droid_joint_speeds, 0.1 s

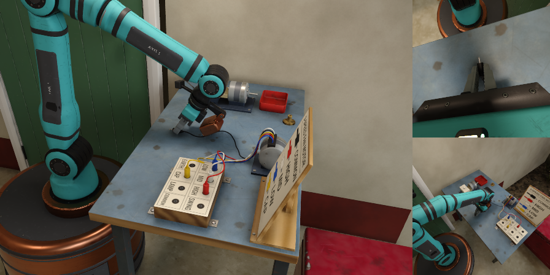R joints -7 0 119 3 93 5, 484 60 17, -53 -2 -85, -3 100 0, 13. Camera 870 -898 650, -24 80 -54, 95 30 2

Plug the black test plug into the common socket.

[0.20, -0.28, -0.14, -0.04, -0.13, -0.01, 1.00]
